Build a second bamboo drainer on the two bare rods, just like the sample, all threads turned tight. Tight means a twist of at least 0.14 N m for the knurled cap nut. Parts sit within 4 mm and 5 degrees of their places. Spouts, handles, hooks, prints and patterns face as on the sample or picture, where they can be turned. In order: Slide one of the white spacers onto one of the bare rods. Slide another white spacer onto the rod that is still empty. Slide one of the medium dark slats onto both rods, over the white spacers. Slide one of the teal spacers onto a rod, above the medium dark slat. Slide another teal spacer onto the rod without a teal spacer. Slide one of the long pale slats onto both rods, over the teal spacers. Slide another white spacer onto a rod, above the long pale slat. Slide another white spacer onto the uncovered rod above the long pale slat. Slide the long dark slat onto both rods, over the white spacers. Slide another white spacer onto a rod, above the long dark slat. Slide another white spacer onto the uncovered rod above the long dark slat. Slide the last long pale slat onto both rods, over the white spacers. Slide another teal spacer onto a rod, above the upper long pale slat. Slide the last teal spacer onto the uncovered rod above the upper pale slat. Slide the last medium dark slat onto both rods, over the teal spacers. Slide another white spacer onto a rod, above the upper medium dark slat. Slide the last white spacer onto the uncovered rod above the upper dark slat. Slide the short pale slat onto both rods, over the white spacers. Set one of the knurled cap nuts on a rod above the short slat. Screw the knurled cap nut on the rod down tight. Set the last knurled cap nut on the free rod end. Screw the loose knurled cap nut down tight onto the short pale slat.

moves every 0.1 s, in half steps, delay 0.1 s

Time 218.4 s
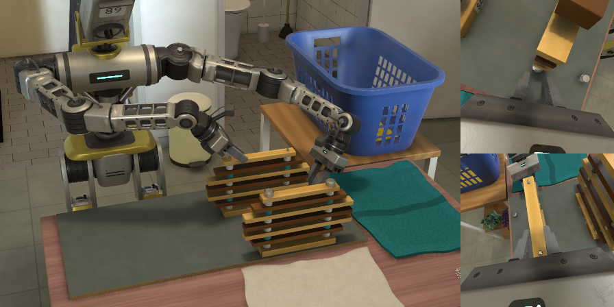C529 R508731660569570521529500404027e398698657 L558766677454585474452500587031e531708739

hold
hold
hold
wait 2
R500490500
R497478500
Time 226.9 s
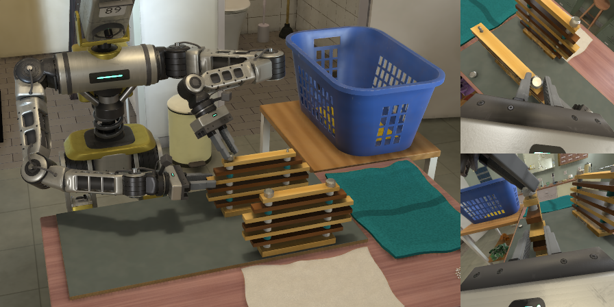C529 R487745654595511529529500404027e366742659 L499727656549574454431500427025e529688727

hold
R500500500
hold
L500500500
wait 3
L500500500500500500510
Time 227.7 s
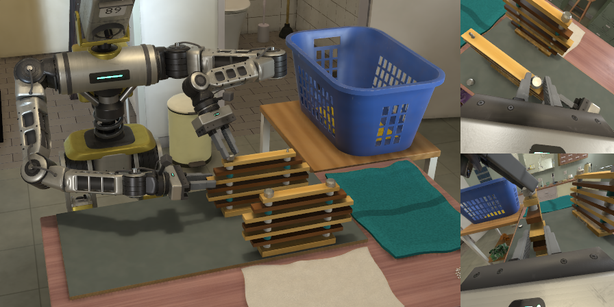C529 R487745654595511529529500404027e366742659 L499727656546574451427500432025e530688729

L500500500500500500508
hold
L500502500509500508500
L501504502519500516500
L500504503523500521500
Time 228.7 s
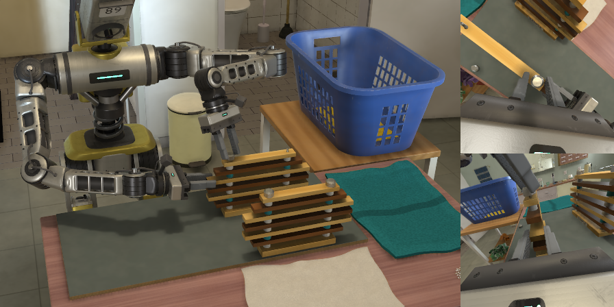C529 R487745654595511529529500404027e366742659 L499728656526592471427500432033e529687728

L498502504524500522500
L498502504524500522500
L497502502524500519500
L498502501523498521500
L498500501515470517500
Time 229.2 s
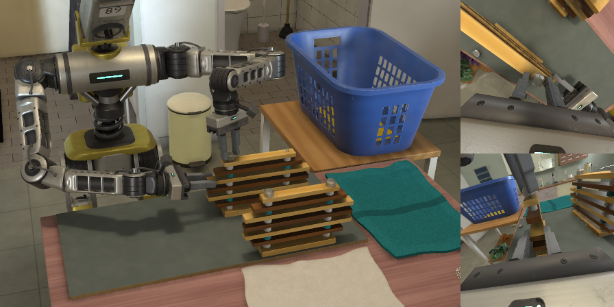C529 R487745654595511529529500404027e366742659 L498728657505600495427500432033e528687722

L501500502505432506500e498492497
L500500500502412499500
L500500500500406500500
L500500500500406500500
L501500502500408500500
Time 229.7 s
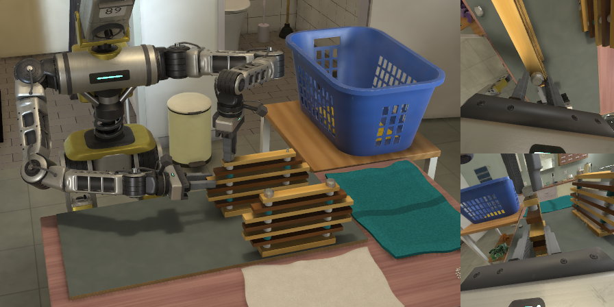C529 R487745654595511529529500404027e366742659 L498728657500600500486500401033e527686722

L500500500500408500500
L500500500500406500500
L500500500500410500500e499494498
L500500500500416500500
L500500500500440500500
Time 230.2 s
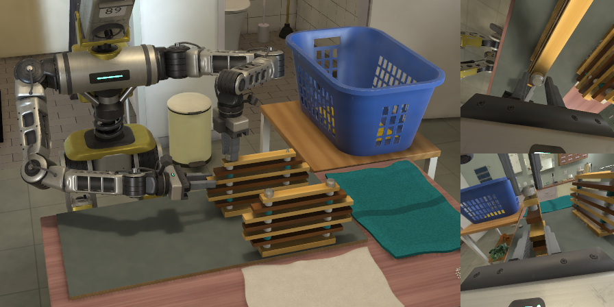C529 R487745654595511529529500404027e366742659 L498728657500600500565500424033e527686722

L500500500500474500490
L500500500500528500500
L500500500500578500496
L500500500500604500500
L500500500500610500500e499498498
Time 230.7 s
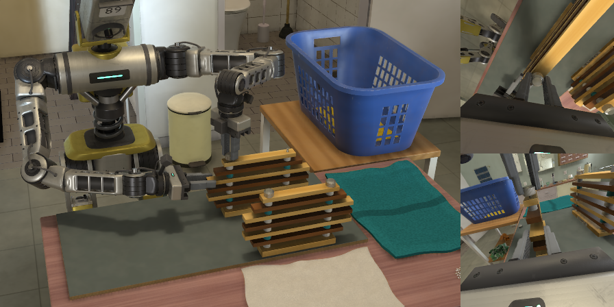C529 R487745654595511529529500404027e366742659 L498728657500600500551500414025e527687722

L500500500500612500500
L500500500500612500500
L498500501500612500500
L498500501500612500500
L498500501500612500500
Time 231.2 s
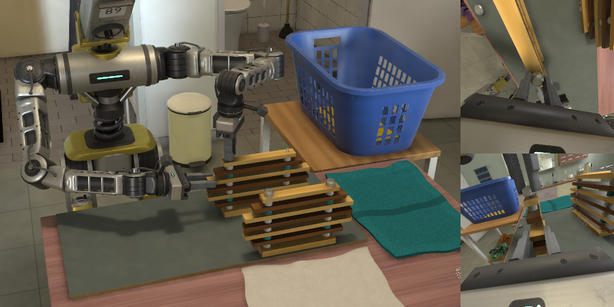C529 R487745654595511529529500404027e366742659 L498728657500600500461500408025e527687722

L500500500500610500500e500498500
L500500500500610500500
L501500502500610500500
L501500502500612500500
L501500502500612500500
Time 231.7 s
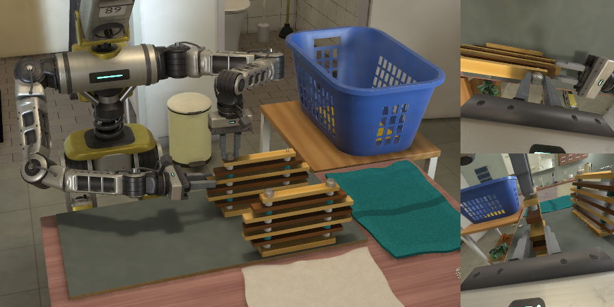C529 R487745654595511529529500404027e366742660 L498728657500600500400500497025e527688722

L501500502500610500500
L503500500500610500500e499498498
L503500500500612500500
L503500500500612500500
L503500500500610500500
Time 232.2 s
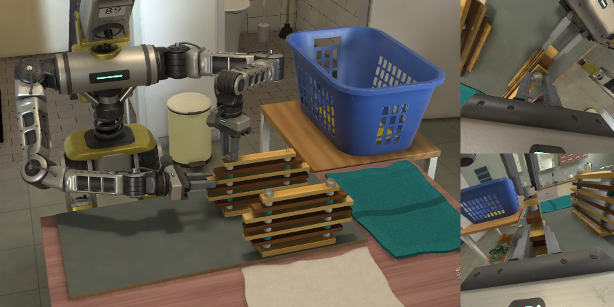C529 R487745654595511529529500404027e366742659 L498728657500600500447500585025e527689721

L503500500500610500500
L503500500500610500500
L503500500500612500500e499494498
L503500500500612500500
L502500499500610500500
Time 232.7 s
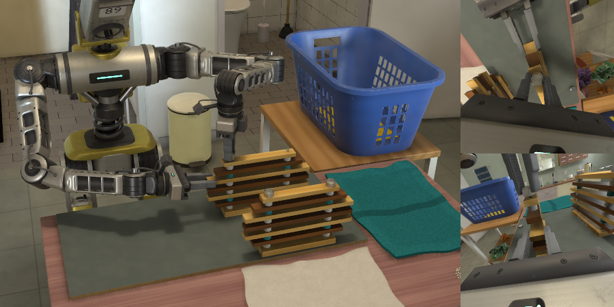C529 R487745654595511529529500404027e366742659 L498728657500600500546500589025e527689721

L502500499500610500500
L502500499500612500500
L500500500500612500500
L500500500500608500500
L500500500500574500500
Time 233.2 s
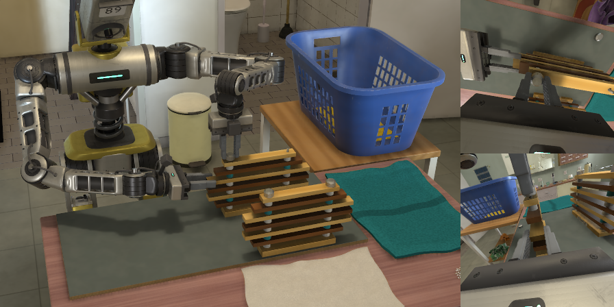C529 R487745654595511529529500404027e366742659 L498728657500600501600500507025e527691721

L500500500500530500500
hold
hold
L499500498500454500510e500494500
L499500498500408500508
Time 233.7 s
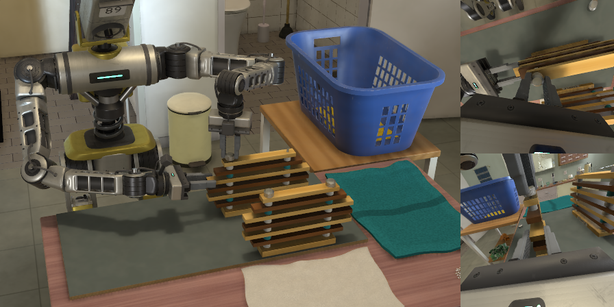C529 R487745654595511529529500404027e366742660 L498728657500600500599500488025e527690721

L500500500500390500500
L501500502500390500500
L500500500500388500500
L500500500500388500500e501492504
L500500500500390500500
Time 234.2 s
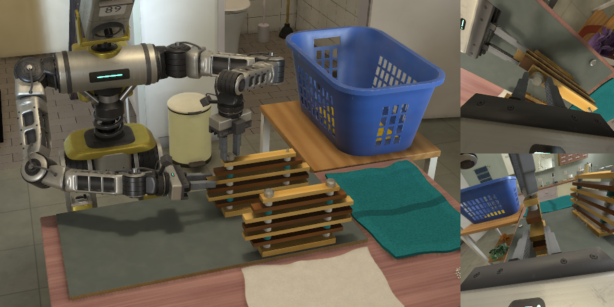C529 R487745654595511529529500404027e366742660 L498728657500600500563500578033e527689721

L500500500500390500500
L500500500500388500500
L500500500500388500500
L500500500500388500500
L500500500500390500500e499494498
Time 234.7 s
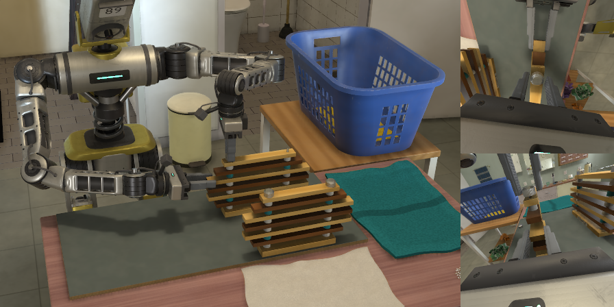C529 R487745654595511529529500404027e366742659 L498728657500600500465500594033e527689721

L500500500500390500500
L500500500500388500500
L500500500500388500500
L500500500500390500500e499494498
L500500500500390500500
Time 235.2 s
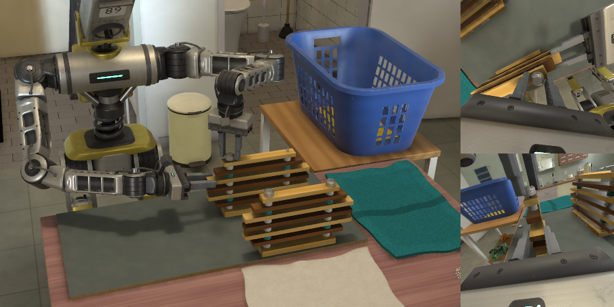C529 R487745654595511529529500404027e366742659 L498728657500600500404500528033e527689722

L500500500500388500500
L500500500500388500500
L500500500500390500500e500490503
L500500500500390500500
L500500500500388500500
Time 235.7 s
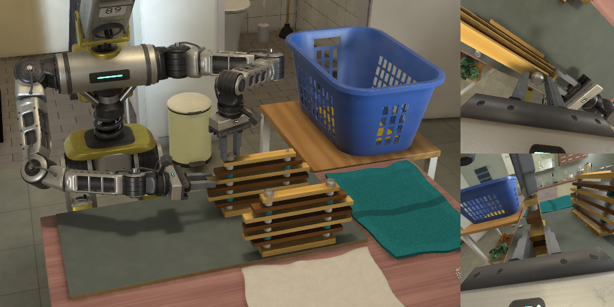C529 R487745654595511529529500404027e366742659 L498728657500600500427500432033e527687722

L500500500500388500500
L500500500500388500500
L500500500500390500500
L500500500500390500500
L500500500500394500500
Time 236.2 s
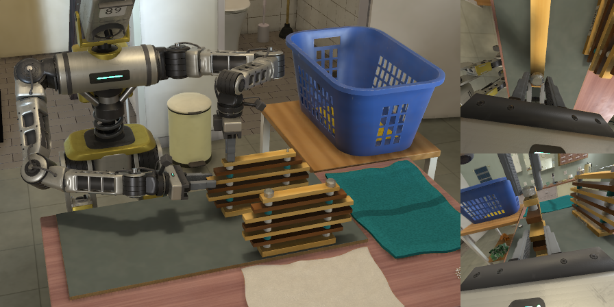C529 R487745654595511529529500404027e366742659 L498728657500600500531500405033e527687722

L500500500501404502500e499492498
L500500500501436502500
L500500500500478500490
L500500500500536500500
L500500500500586500500
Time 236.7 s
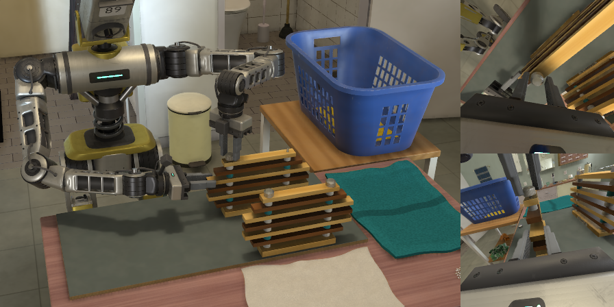C529 R487745654595511529529500404027e366742660 L498728657500600500578500437033e527686722

L500500500500608500497
L500500500500610500500
L500500500500610500500
L500500500500612500500e499498498
L500500500500612500500
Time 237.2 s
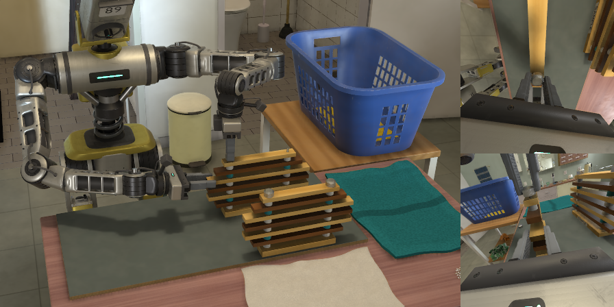C529 R487745654595511529529500404027e366742659 L498728657500600500487500401025e527687722

L500500500500612500500
L500500500500612500500
L500500500500610500500
L500500500500610500500
L500500500500612500500e500500500
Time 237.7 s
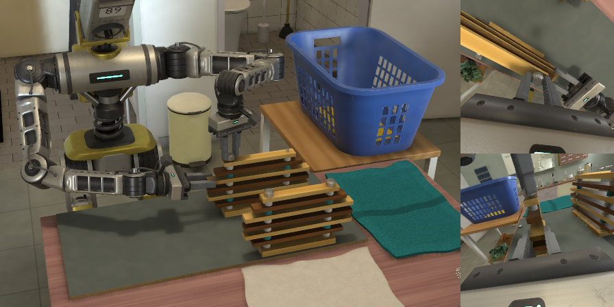C529 R487745654595511529529500404027e366742659 L498729657500600500408500461025e527688721

L500500500500612500500
L500500500500610500500
L501500502500610500500
L501500502500612500500
L501500502500612500500e500500500
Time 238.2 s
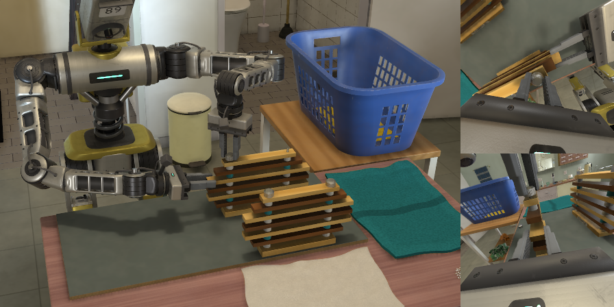C529 R487745654595511529529500404027e366742659 L498729657500600500414500550025e527689721

L500500500500610500500
L500500500500610500500
L500500500500612500500
L500500500500612500500e499496498
L500500500500612500500
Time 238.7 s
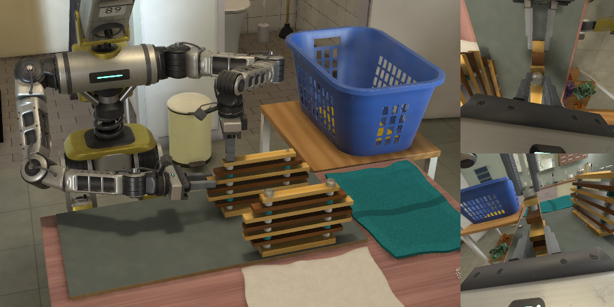C529 R487745654595511529529500404027e366742660 L498729657500600500510500600025e527689721

L500500500500612500500
L500500500500610500500
L500500500500610500500
L500500500500612500500
L500500500500612500500
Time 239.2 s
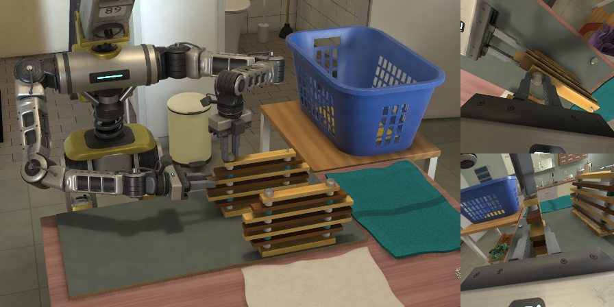C529 R487745654595511529529500404027e366742659 L498729657500600500590500543025e527690721

L500500500500604500500e499496498
L500500500500566500500
hold
hold
hold
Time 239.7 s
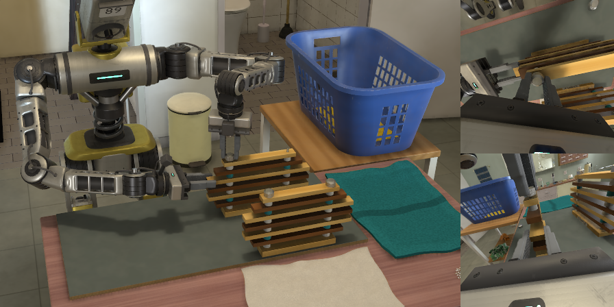C529 R487745654595511529529500404027e366742659 L498729657500600500599500484025e527690721

L500500500500454500508
L500500500500408500500
L500500500500390500500
L500500500500390500500
L500500500500390500500
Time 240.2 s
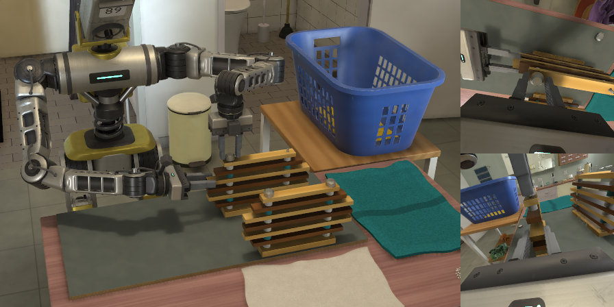C529 R487745654595511529529500404027e366742659 L498729657500600500589500546033e527690721

L500500500500388500500e499494498
L500500500500388500500
L500498500500388500500
L500500500500388500500
L500500500500390500500e501492504
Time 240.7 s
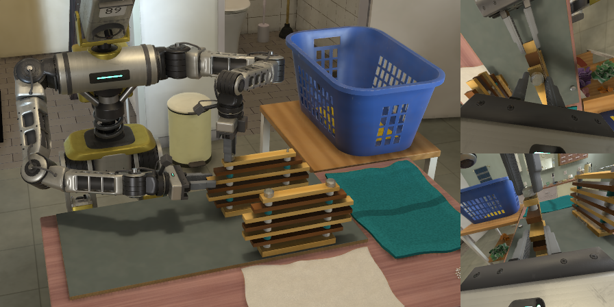C529 R487745654595511529529500404027e366742659 L498729657500600500506500600033e527690721

L500500500500390500500
L500500500500388500500
L500500500500388500500
L500500500500390500500
L500500500500390500500
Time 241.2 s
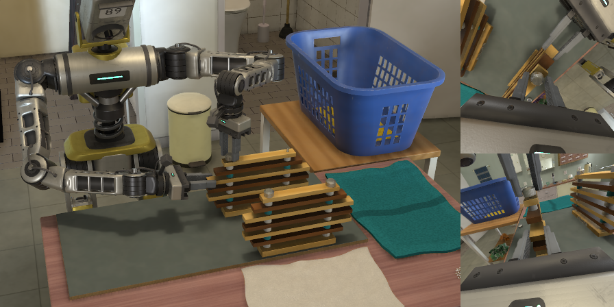C529 R487745654595511529529500404027e366743659 L498729657500600500417500556033e527688721

L500500500500388500500
L500500500500388500500e500492500
L500500500500388500500
L500500500499390498500
L500502500500390500500
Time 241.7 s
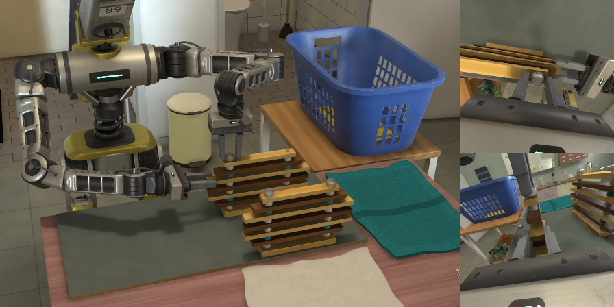C529 R487745654595511529529500404027e366742660 L498729657500600500410500457033e527688722

L500500500500388500500
L500500500500388500500e500490503
L500500500500390500500
L500498500500390500500
L500498500500388500500
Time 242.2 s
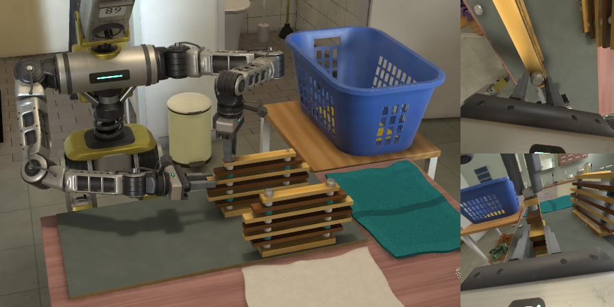C529 R487745654595511529529500404027e366742659 L498729657500600500480500402033e527686722

L500500500500390500500
L500500500500394500500
L500500500500404500500
L500500500500436500500
L500500500500478500490
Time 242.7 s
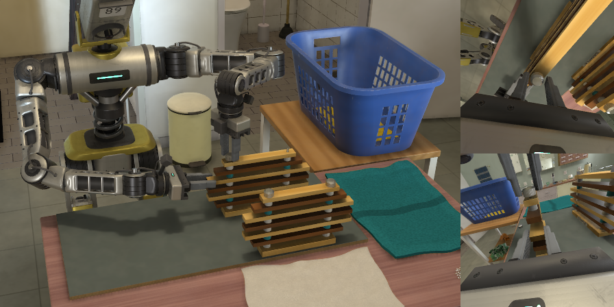C529 R487745654595511529529500404027e366742659 L498729657500600500575500434033e527686722

L500500500501536502500
L500500500500586500500e499496498
L500500500500608500496
L500500500500610500500
L500500500500610500500
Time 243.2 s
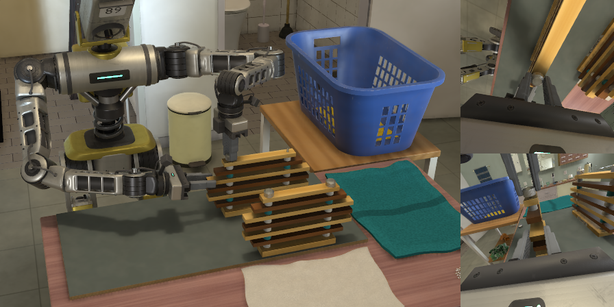C529 R487745654595511529529500404027e366742659 L498729657500600500528500404025e527686722

L500500500500612500500
L498500501500612500500
L498500501500612500500
L500500500500612500500e500500500
L500500500500610500500
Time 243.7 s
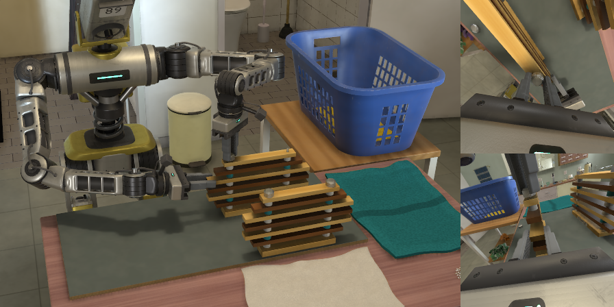C529 R487745654595511529529500404027e366742659 L498729657500600500439500421025e527688722

L500500500500610500500
L500500500500612500500
L500500500500612500500
L501500502500610500500e499496498
L501500502500610500500
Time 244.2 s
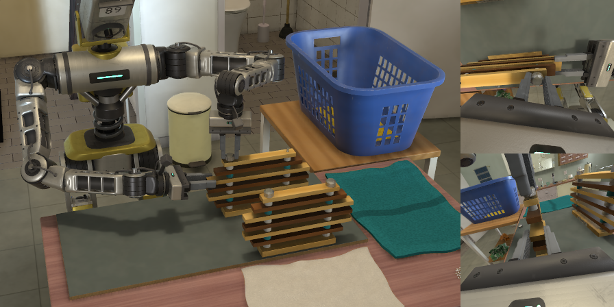C529 R487745654595511529529500404027e366742659 L498729657500600500402500522025e527688721

L501500502500612500500
L501500502500612500500
L501500502500610500500
L501500502500610500500
L500500500500612500500
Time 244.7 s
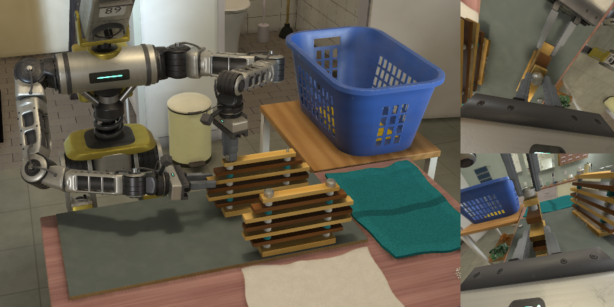C529 R487745654595511529529500404027e366742659 L498729657500600500468500595025e527689721

L502500499500612500500e499496498
L502500499500612500500
L502500499500610500500
L500500500500610500500
L500500500500612500500
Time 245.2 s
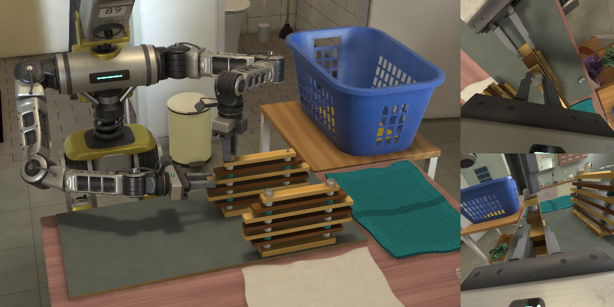C529 R487745654595511529529500404027e366742659 L498729657500600500566500576025e527690721

L500500500500612500500
L500500500500610500500e500498500
L500500500500604500500
L500500500500566500500
L500500500500524500500
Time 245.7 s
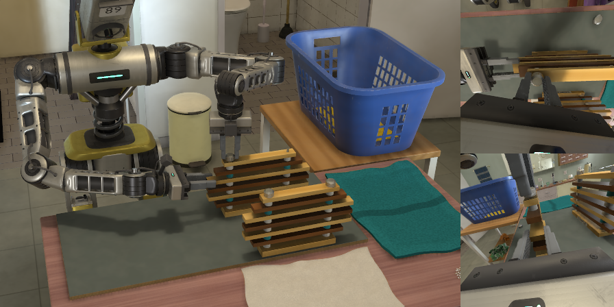C529 R487745654595511529529500404027e366742660 L498729657500600500600500494025e527690721

hold
hold
L500500500500454500510
L500500500500408500508
L500500500500390500500
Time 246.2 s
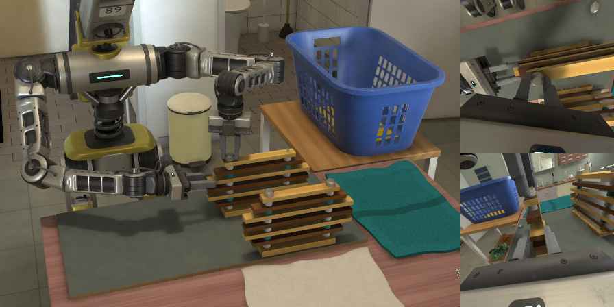C529 R487745654595511529529500404027e366742660 L498729657500600500600500496034e527690721

L500500500500388500500
L500500500500388500500e501492504
L500500500500390500500
L500500500500390500500
L499500498500388500500
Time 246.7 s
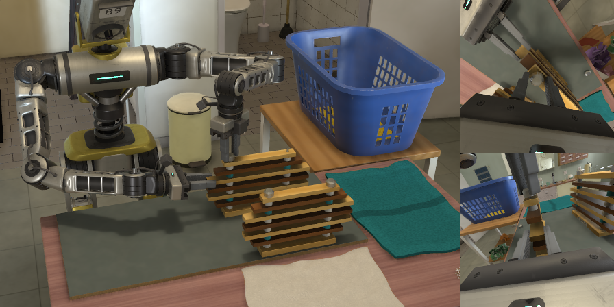C529 R487745654595511529529500404027e366742659 L498729657500600500546500589033e527689721

L500500500500388500500
L500500500500390500500
L500500500500390500500e500494500
L500500500500388500500
L500500500500388500500
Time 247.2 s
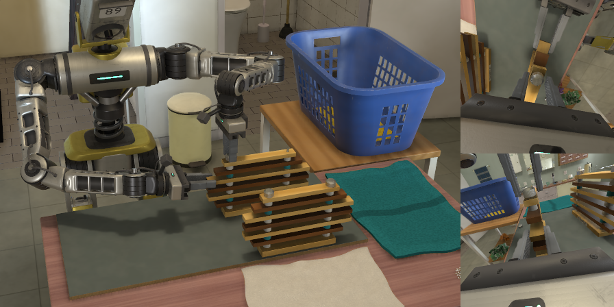C529 R487745654595511529529500404027e366742659 L498729657500600500456500590033e527689721

L500502500500390500500
L500500500500390500500
L500500500500388500500e501490504
L500500500500388500500
L500498500500388500500
